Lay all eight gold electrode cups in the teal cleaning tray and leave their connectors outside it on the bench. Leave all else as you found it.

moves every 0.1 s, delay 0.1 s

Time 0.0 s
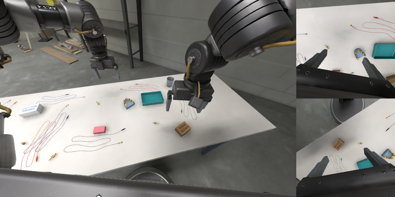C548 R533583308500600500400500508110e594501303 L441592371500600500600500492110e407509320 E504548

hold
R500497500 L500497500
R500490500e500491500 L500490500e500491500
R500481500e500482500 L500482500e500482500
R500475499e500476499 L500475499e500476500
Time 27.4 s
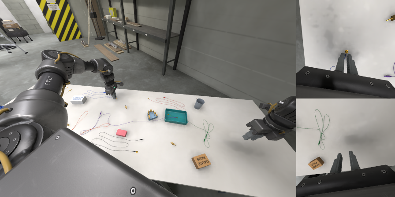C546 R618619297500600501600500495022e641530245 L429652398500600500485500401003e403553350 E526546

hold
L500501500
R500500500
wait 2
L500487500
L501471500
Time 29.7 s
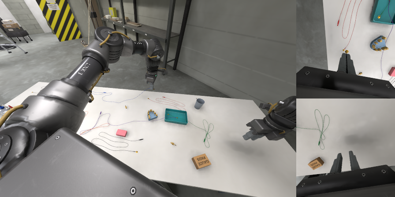C546 R618619297500600500600500495022e641529244 L510622391500600500470500405001e461535355 E526546

L556500466501504500500e540503488
L553500460500503500500e535502487
L550499456500503499500e534499486
L548500453500503499500e535495483
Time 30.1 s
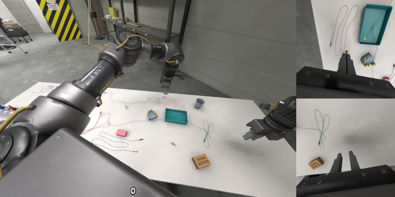C546 R618619297500600500600500495022e641529244 L533622377500600500465500406001e479537349 E526546

L546503453500503500500e536496480
L544508454500503500500e537503479
L539522459500503500500e534514481
L531534468
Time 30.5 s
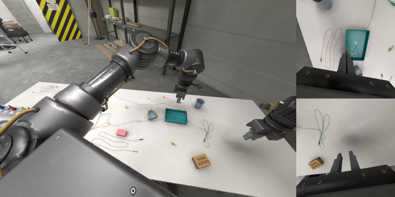C546 R618619297500600500600500495022e641529245 L551624358500600501461501408001e493536342 E526546

L518538482499501499500
L507533494
L500520500
hold
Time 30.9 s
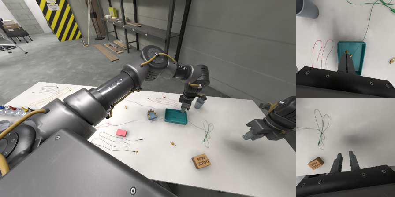C546 R618619297500600500600500495022e641529244 L558639351500600500460500408001e502546337 E526546

hold
hold
L500500500
hold
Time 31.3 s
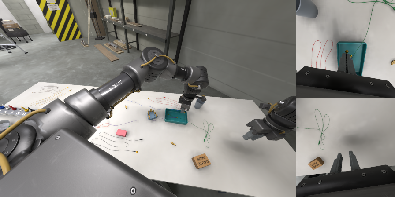C546 R618619297500600501600500495022e641529245 L558639351500600500460500408001e502547338 E526546

L499505500
L500512500
L500518500500500501500
L500521500
